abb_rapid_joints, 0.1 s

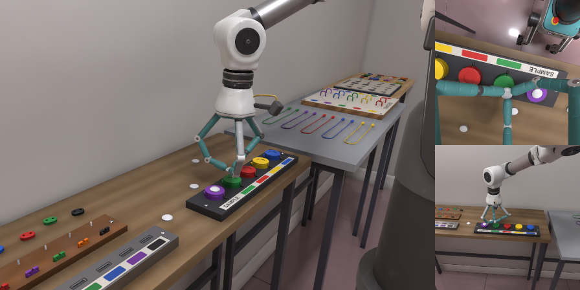R joints 69 61 -107 104 -111 59 156, 382 -271 29, 0 1 -100, 27 96 1, 13, tips 0 -12 166, 11 6 167, -12 7 167. Torso joints 508. Base. Camera 21 338 374, 51 -78 -35, -82 -56 6
MoveAbsJ [69.1,60.9,-106.8,104.1,-111.1,59.2,156.5], vmax, fine, tool0;
g_MoveTo 13.0;
Set_thumb [0.0,-12.1,165.9];
Set_index [10.8,6.5,167.1];
Set_middle [-12.1,7.1,167.1];
Set_torso [507.7];
Set_base [0.0,0.0,0.0];

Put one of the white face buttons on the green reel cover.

MoveAbsJ [68.9,61.2,-107.4,103.7,-111.3,58.6,156.0], vmax, fine, tool0;
g_MoveTo 0.0;
Set_thumb [0.0,1.8,157.9];
Set_index [-9.2,-3.6,154.1];
Set_middle [7.9,-4.0,154.2];
